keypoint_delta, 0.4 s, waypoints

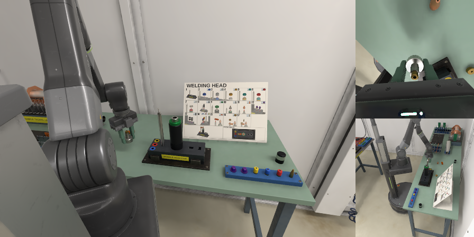R -253 414 619, 0 100 0, 65 0 76, 39. Base. Camera 504, -3 46 89, 100 6 0

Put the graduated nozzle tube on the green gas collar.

R565390491527499494474499504 B500500500
